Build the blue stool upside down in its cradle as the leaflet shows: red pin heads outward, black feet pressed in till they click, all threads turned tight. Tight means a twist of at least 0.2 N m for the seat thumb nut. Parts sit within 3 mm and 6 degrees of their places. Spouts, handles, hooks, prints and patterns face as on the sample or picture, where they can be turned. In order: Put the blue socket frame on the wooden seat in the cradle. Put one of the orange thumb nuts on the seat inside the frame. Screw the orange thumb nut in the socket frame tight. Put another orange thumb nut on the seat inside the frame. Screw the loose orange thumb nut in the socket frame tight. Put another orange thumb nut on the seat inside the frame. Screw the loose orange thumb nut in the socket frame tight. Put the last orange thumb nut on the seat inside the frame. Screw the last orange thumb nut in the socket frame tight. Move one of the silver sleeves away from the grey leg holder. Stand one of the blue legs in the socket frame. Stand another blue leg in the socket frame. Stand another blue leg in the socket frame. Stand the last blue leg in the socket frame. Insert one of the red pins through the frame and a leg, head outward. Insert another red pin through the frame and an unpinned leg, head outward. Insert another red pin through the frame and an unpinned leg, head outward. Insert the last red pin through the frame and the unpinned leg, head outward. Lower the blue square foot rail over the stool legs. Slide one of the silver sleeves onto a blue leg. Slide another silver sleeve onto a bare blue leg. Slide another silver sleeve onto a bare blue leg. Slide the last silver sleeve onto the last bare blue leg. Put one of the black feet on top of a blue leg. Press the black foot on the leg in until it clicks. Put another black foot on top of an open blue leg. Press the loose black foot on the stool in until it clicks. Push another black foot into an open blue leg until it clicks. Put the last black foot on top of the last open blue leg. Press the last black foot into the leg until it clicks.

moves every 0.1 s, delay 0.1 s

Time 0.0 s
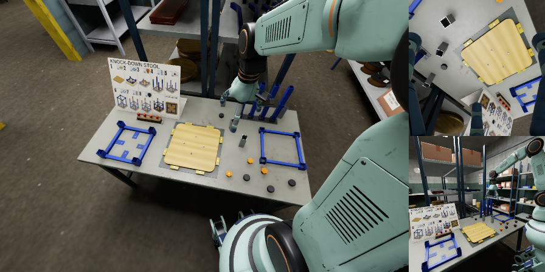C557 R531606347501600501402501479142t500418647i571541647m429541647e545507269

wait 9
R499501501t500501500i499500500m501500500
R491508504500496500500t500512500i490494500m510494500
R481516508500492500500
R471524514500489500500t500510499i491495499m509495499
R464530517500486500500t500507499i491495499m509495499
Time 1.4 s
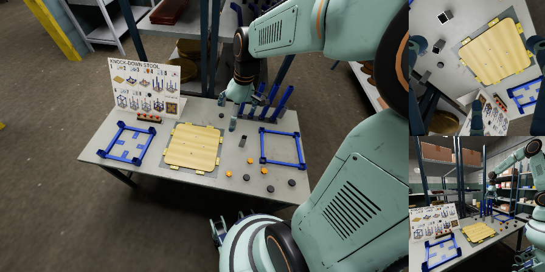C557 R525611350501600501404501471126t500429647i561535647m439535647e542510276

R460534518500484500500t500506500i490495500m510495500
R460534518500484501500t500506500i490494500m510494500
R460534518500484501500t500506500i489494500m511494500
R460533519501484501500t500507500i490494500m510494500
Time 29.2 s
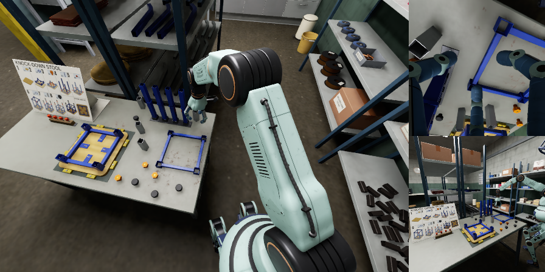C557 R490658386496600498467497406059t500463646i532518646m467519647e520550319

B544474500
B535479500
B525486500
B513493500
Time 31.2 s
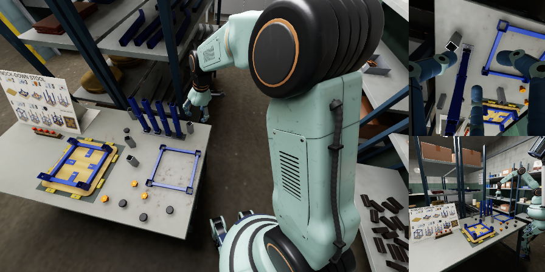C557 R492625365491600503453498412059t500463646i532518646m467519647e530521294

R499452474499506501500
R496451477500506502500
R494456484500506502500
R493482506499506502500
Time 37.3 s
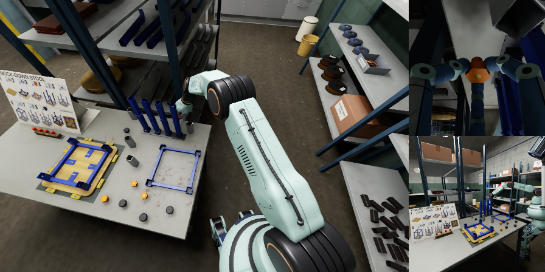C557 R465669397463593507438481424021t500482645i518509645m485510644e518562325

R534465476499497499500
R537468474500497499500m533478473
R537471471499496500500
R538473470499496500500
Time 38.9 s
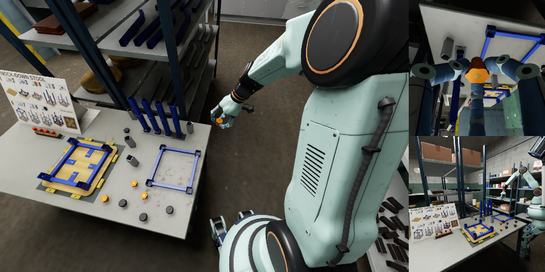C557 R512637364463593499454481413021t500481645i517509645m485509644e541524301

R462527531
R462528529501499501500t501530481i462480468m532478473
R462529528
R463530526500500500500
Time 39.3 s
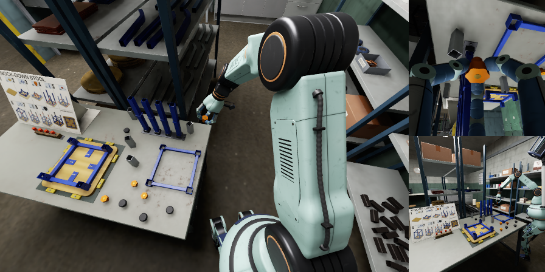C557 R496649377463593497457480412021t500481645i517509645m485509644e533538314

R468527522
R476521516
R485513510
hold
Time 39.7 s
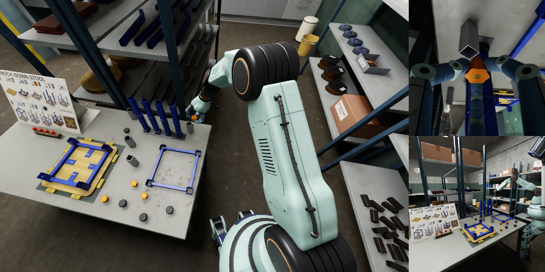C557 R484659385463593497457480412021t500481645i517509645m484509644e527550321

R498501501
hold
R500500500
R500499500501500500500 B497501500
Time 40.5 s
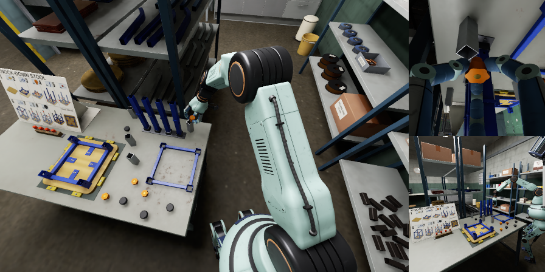C557 R483660386463593497457481412021t500481645i517509645m484509644e527550318

B446508499
B441509499
B437510500
B435510500
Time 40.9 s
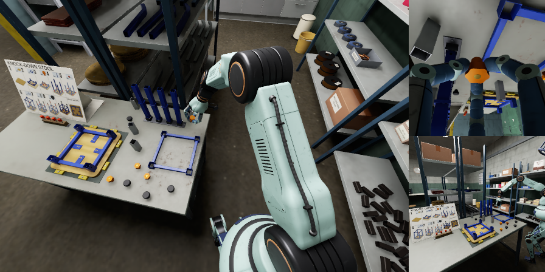C557 R483660386463593498457481412021t500481645i517509645m484509644e527550317

B438509500
B443509500
Rt501530480m532478474 B448508500
B456507499
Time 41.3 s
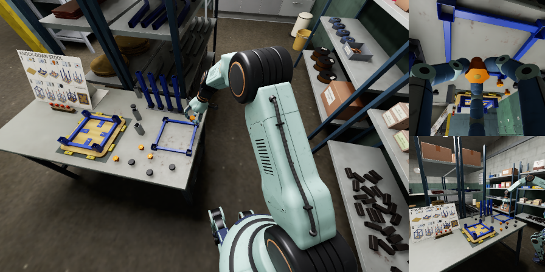C557 R483660386463593498457481412021t500481645i517509645m484509644e526550319

B466505499
B478503500
B491501500
B499501500
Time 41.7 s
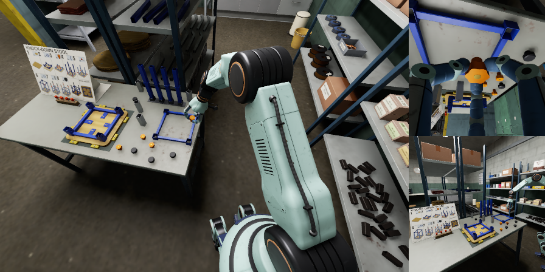C556 R483659386463593498457481412021t500481645i517509645m484509645e526550322

B502503500
B502506500
B502509500
B502511500
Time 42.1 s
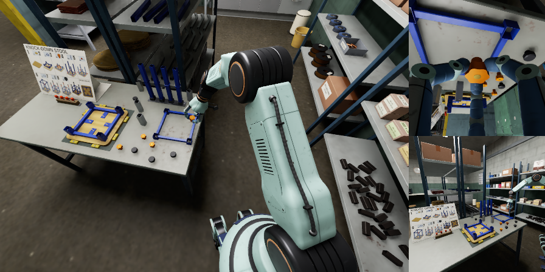C557 R483660386463593498457481412021t500481645i517509645m484509645e526550321

B503513500
B504515500
B505518500
Rt501530480i463479467m533479474 B505520500
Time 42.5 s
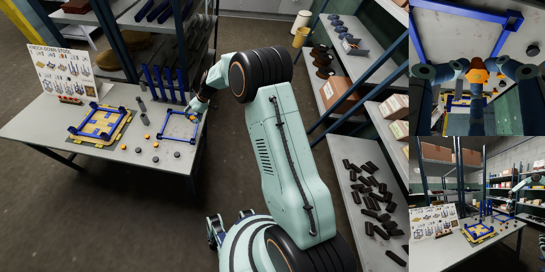C557 R483660386463593498457481412021t500481645i517509645m484509645e525550321

B506522500
Rt501530480 B506524501
Rt501530480 B507526501
Rt501530480 B508528500
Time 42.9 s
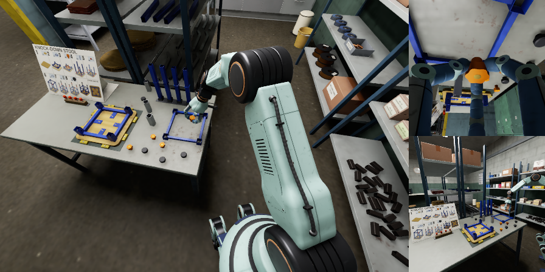C557 R483660386463593498457481412021t500482645i517509645m484509645e525550321

Rt501530480 B508530500
Rt501530480 B508531500
Rt501530481m532479475 B509533500
Rt501530481 B510534500
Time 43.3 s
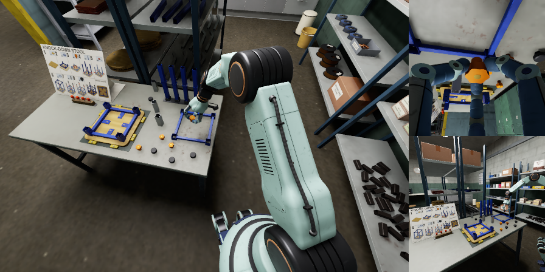C557 R483660386463593498457481412021t500482645i517509645m484509645e524550321

Rt501530481 B510536500
Rt501530481 B510537500
Rt501530481i463478467 B510538500
Rt501530481 B511539501
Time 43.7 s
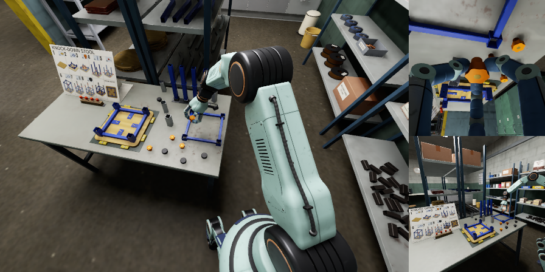C557 R483660386463593498457481412021t500482645i517509645m484509645e524550321

Rt501530481 B511540501
Rt501530481 B511539500
Rt501530481 B511540500
Rt501530481 B511540500
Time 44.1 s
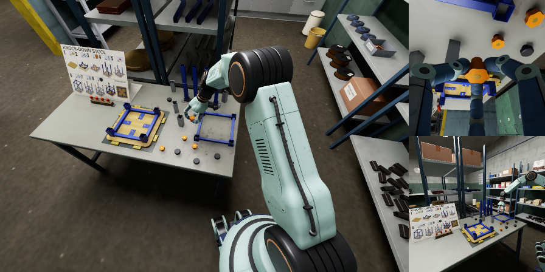C557 R483660386463593498457481412021t500481645i517509645m484509645e524550321

Rt501530480 B511540500
Rt501530480 B511540500
Rt501530480 B510540500
Rt501530480 B510539500
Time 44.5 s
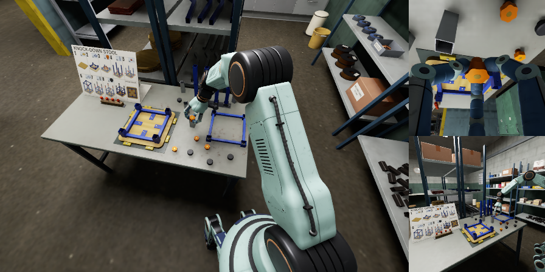C557 R483660386463593498457481412021t500481645i517509645m484509645e524550321

Rt501530480i463479466 B511539501
Rt501530480 B511538501
Rt501530480 B510537500
Rt501530480 B510536500
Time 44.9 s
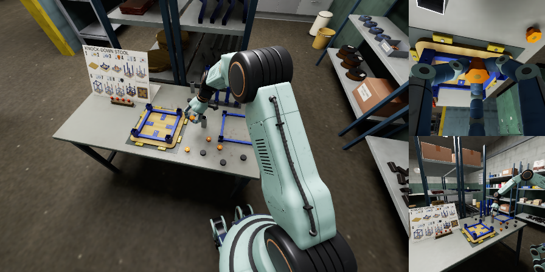C557 R483660386463593498457481412021t500481645i517509645m484509645e525550321

Rt501530480 B509535500
Rt501530480 B509533500
Rt501530480 B509532500
Rt501530480 B508530500
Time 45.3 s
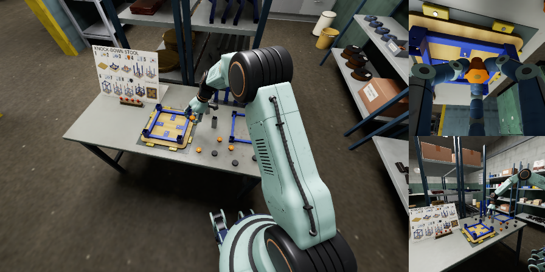C557 R483660386463593498457481412021t500481645i517509645m484509645e525550321

Rt501530480 B508529500
Rt501530480 B507527500
Rt501530480 B507525500
Rt501530480 B506523500
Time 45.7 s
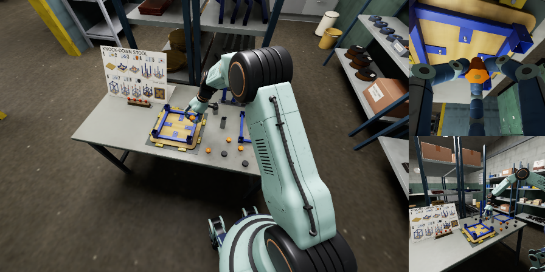C557 R483660386463593498457481412021t500481645i517509645m484509645e525550321

Rt501530480i463478466 B506521501
Rt501530480m531479476 B505518501
Rt501530480 B504516500
Rt501531480 B504513500
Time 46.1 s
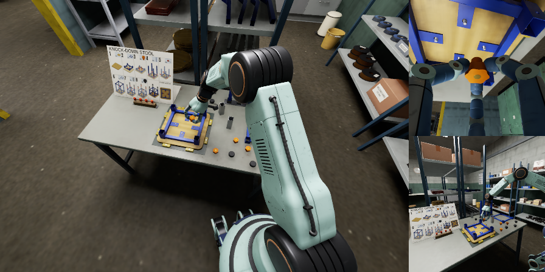C557 R483660386463593498457481412021t500481645i517509645m484509645e526550321

Rt501531480 B503511500
Rt501531480 B502509500
Rt501531480 B502506500
Rt501531480 B501504500
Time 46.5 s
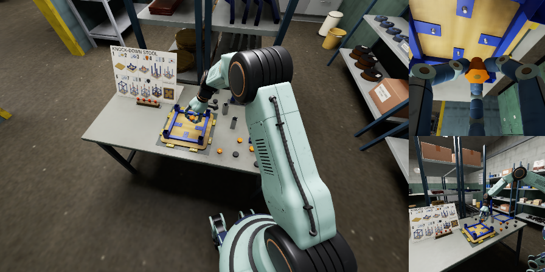C557 R483660386463593498457481412021t500482645i517509645m484509645e526550321

Rt501531480
Rt501531480
Rt501531480
Rt501531480
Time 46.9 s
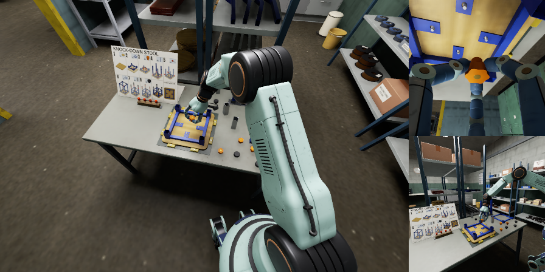C557 R483660386463593498457481412021t500482645i517509645m484509645e526550321

Rt501531480
Rt501531480
Rt501531480
Rt501531480
Rt501531480
Rt501531480
R498501501t501531480
R492507505t501531480
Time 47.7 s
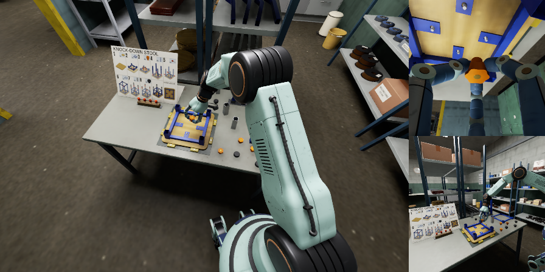C557 R482660386463593498457481412021t500482645i517509645m484509645e526550321

R484514509t501531480
R476522513t501531480
R471526516t501531480
R470527516t501531480
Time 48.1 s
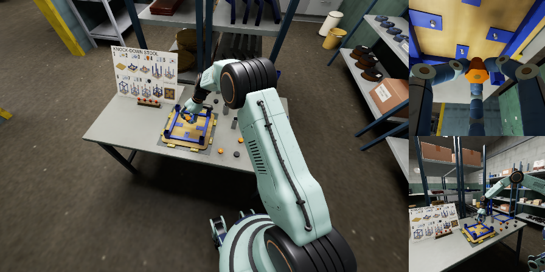C557 R473668392463593497457481412021t500482645i517509645m484509645e521562326

R473525514t501531480
R478520511t501531480
R485514508t501531480
R493507504t501531480
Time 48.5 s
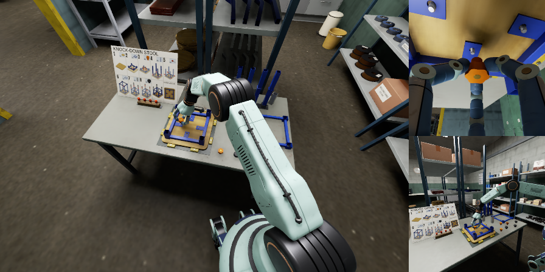C557 R464677397463593498457481412021t500482645i517509645m484509645e516576329

Rt501531480
Rt501531480
Rt502531480m531480477
Rt502531480
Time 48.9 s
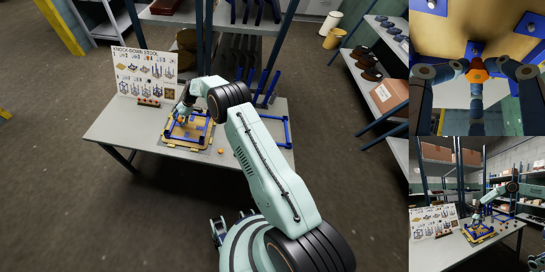C557 R463677397463593498457481412021t500482645i517509645m484509645e515576329

R499501501500500496500t502531480
R499503501500500491500t502531480i463478465
R498504501500500489500t502531480
R499505501500500490500t502531480
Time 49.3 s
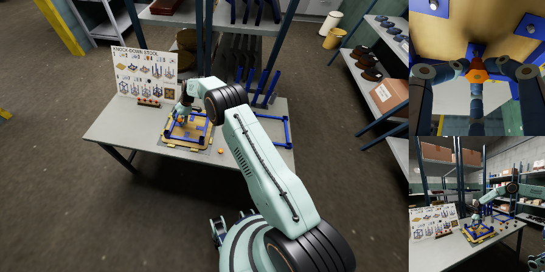C557 R463678397473596498455485412021t500482645i516509645m484509645e512579328

R499507501500500493500t502531480
R499509500500500496500t502531480m532480476
R500507500t501531480
Rt501531480
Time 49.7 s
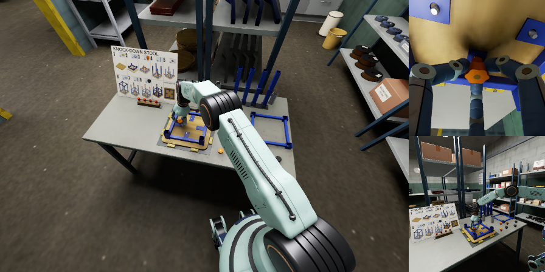C557 R463681398480598498454489412021t500482645i516509644m484509645e510584328

Rt501531480
Rt501531480i463477466
R500502500500501500500t501531480
R500502500500506500500t501531480
R500502499500511500500t501531480
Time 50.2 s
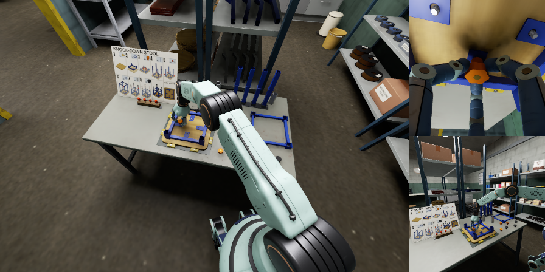C557 R463681398479598499451489414021t500482645i516509644m484509645e510583328

R500502499500515500500t501531480
R500502499500517500500t501531480
R500502499500517499500t501531480
R500502499500516499500t501531480
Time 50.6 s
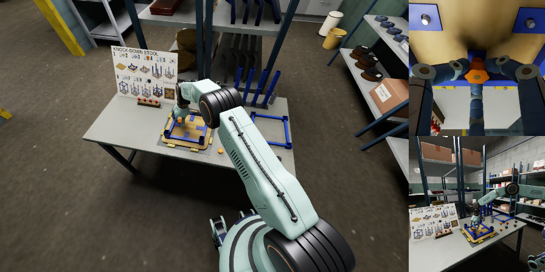C557 R463681398480598504432489427021t500482645i516509644m484509645e510579327

R500502499499514500500t501531480
R501502499499512500500t501531480
R501502499500507500500t501531479i464477466
Rt501531480
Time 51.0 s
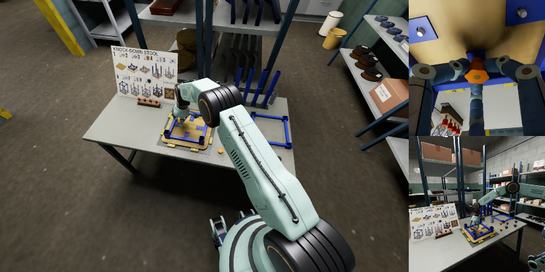C557 R463681397481598507421489439021t500482645i516509644m484509645e509577326

R500502500t501531480
Rt501531480
R500500500t501531479
Rt501531479
Rt501531480
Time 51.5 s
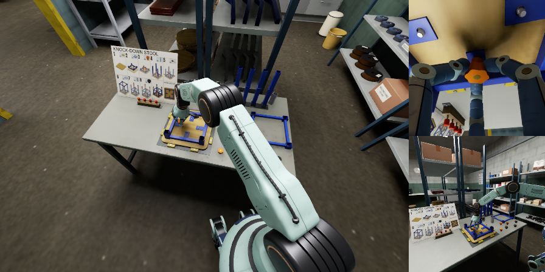C557 R463681397481598507421489439021t500482645i516509644m484509645e509577326

Rt501531480
Rt501526485i469480475m526483483
Rt500510495i487491493m511493495
Rt500499500i501500500m499500500
Rt500497500i502501500m498501500
Rt500496500i503502500m496502500
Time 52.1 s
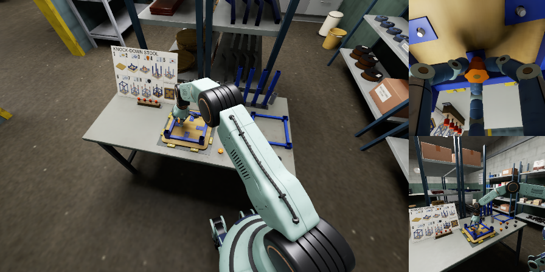C557 R463681397481598507421489439026t500479645i518510645m482510646e509576326

Rt500492500i507504500m492505500
Rt500491501i508505501m492505501
Rt500495501i506504501m495504501
Rt500498501i502502501
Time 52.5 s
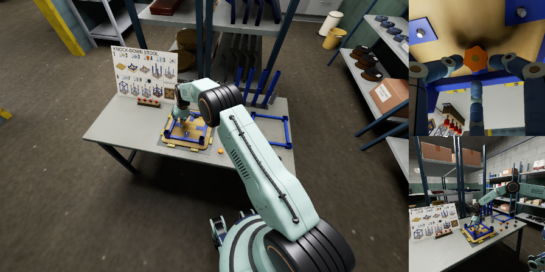C557 R463681397481598507421489439043t500470646i526514646m475514646e509577326

R499500500499500497500
R498500500498500494500
R498500500497500491500
R498499500496500490500
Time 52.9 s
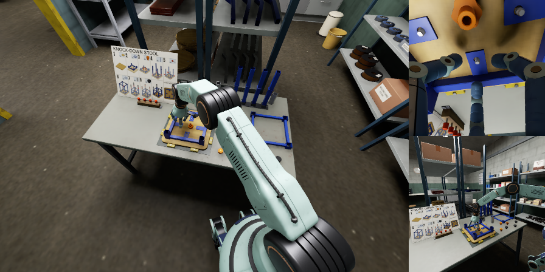C557 R463681397488599504421493440044t500470647i526515646m474515647e507581326

R498498500497500490500
R498498500498500492500
R499499500499500496500
hold
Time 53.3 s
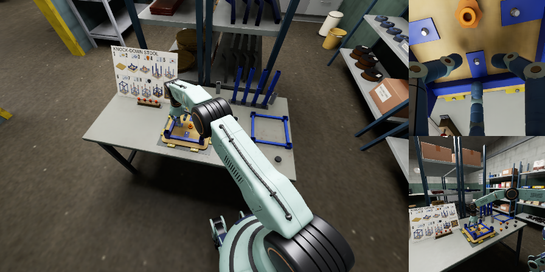C557 R462680397499600501420500440044t500470647i526515646m474515647e504590325

R500500500
hold
R500500500499501500500
R500500500499511500500
R500500500500523500500
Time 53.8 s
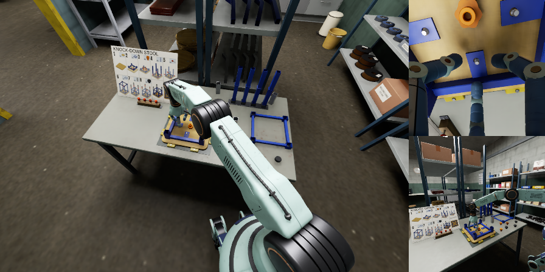C557 R462680397500600500419500442044t500470647i526515646m474515647e504591326

R500500500500528500500
R500500500500527499500
R500500500500518499500
R500500500500507500500
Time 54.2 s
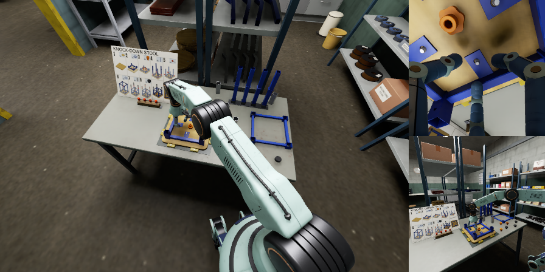C557 R462680397500600500403500477044t500470647i526515646m474515647e503591325

hold
hold
Rt500505500i497498500m504498500
Rt500512500i490494500m510494500
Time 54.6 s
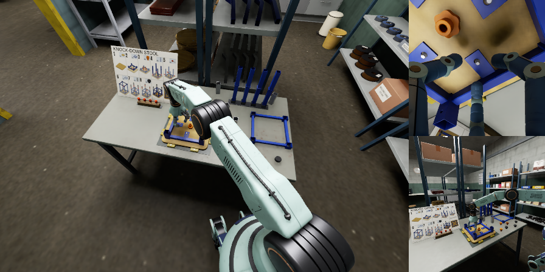C557 R462680397500600500402500480042t500471647i525515646m475515647e504591325

R499500501500501500500t500512500m510494500
Rt500501500i498499500m502499500
R500500500t500509496i488493494m512493494
R500500499500501500500t500503500i497498500m503498500
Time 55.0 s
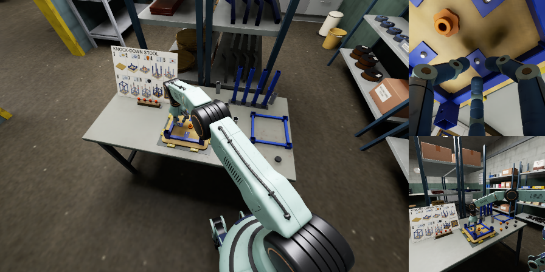C557 R462680397500600500402500481023t500480646i517510646m484510646e504591325

R500500500500506500500t500510496i489494495m511493495
R500500500500512500500t500517492i481489488m520488487
R500500500500527500500t500498501i503501501m498501501
R500500500500543500500t500501500i497499499m503499499
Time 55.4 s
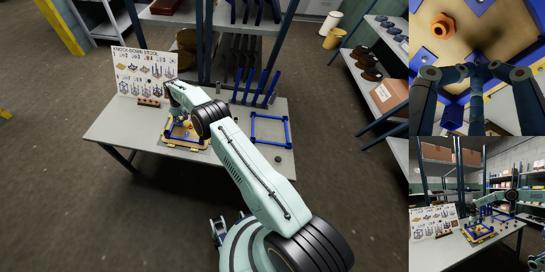C557 R462680397500600500400500503000t500491643i507503641m494503641e504591325

R500500500500550499500t500492504i508505505m492505505
R500500500500551499500
R500501500500550500500m493504504
R500500500500551500500
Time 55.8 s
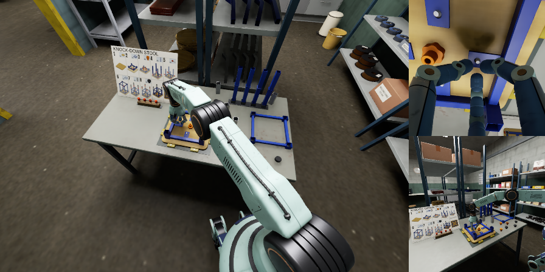C557 R462680397501600501429500570015t500484646i513508646m487507646e503591325

R501500500499551500500
R500500500499550500500i500500501
R500500500500551499500
R500500500500551499500
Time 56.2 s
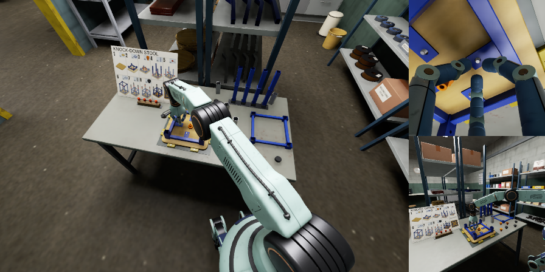C557 R462680397501600500497500600017t500483647i514508647m486508647e503592325

R500501500500551500500
R500501500500550500500
R500500500500550500500
R500500500500551500500
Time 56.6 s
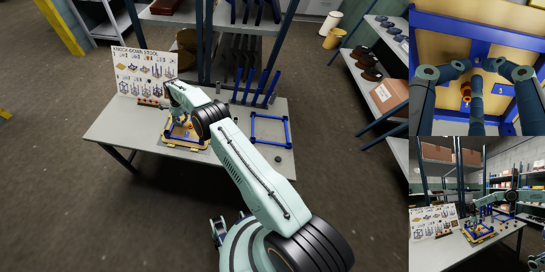C557 R462680397500600500567500575017t500483647i514508647m486508647e503592326

R500500500500550499500
R500500500499550499500
R500500500500550500500
R500500500500547500500
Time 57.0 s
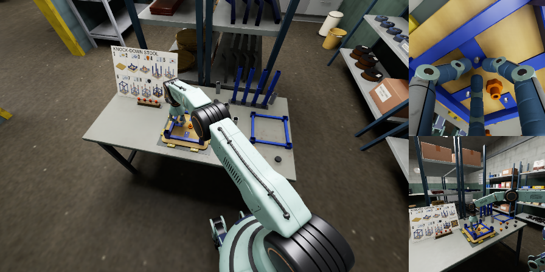C557 R462680397500600499600500509017t500483647i514508647m486508647e504592326

R500500500500530500500
hold
hold
R500500500500500500500
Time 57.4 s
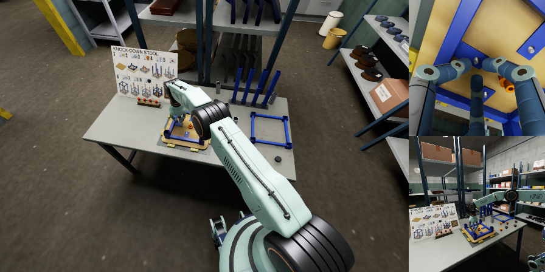C557 R462680397500600500598500482017t500483647i514508647m486508647e504592326

hold
R500498500t500494500i505503500m495503500
R500488500t500488500i511506500m489506500
R501478499500499499500m490506500
R510473491501494497500
R522474482501488494500
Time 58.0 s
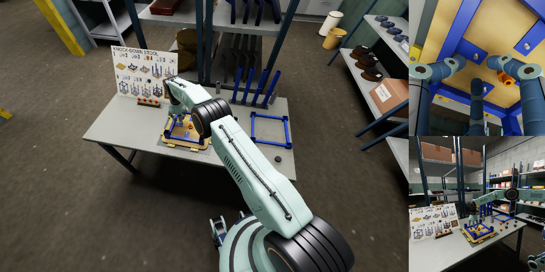C557 R463674397501600500599499484038t500472647i523513647m477513647e504582325

R531482475502486493500
R533494472501486492500
R528500476500489493500
R519502484500492495500
